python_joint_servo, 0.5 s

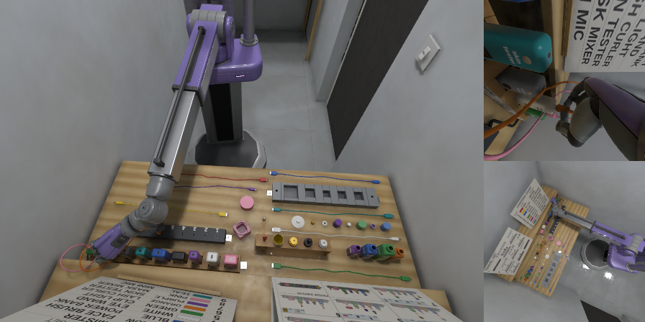R joints 16 79 285 -71 -51 19, 825 -395 131, -27 -82 -51, 94 -35 5, 0, tips 17 37 104, 19 59 104, 7 33 70, -8 29 64, -17 31 57. Torso joints 692. Base. Camera 1054 48 891, -55 3 -83, 9 100 -2
arm.servo_j([0.271, 1.371, 0.285, -1.233, -0.893, 0.331])
arm.gripper.move(0.000)
arm.move_thumb(0.017, 0.037, 0.104)
arm.move_index(0.019, 0.059, 0.104)
arm.move_middle(0.007, 0.033, 0.070)
arm.move_ring(-0.008, 0.029, 0.064)
arm.move_little(-0.017, 0.031, 0.057)
torso.move(0.692)
base.move(0.000, 0.000, 0.000)

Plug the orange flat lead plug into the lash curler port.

arm.servo_j([0.270, 1.362, 0.291, -1.241, -0.920, 0.348])
arm.move_thumb(0.021, 0.059, 0.088)
arm.move_index(0.025, 0.037, 0.086)
arm.move_little(-0.016, 0.031, 0.058)
